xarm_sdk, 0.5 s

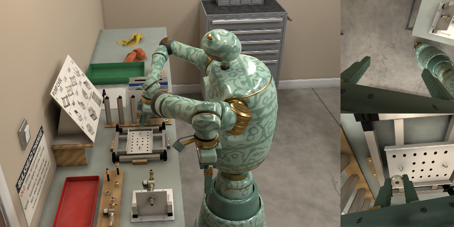R 448 -195 95, 27 3 -96, -15 99 -1, 24. L 228 579 386, 0 0 -100, 0 -100 0, 110. Base. Camera 360 1513 1187, -3 -85 -52, -100 5 -3
right.set_servo_cartesian([448.0, -195.2, 95.3, -179.5, 15.9, -171.5])
right.set_gripper_position(185)
left.set_servo_cartesian([228.4, 579.0, 385.6, -180.0, 0.2, 0.0])
left.set_gripper_position(850)
base.move(0.0, 0.0, 0.0)

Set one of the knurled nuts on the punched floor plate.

right.set_servo_cartesian([459.5, -180.9, 76.1, -179.9, 16.2, -168.6])
right.set_gripper_position(3)
left.set_servo_cartesian([228.3, 578.6, 385.8, -180.0, 0.2, 0.0])
base.move(0.0, 0.1, 0.0)
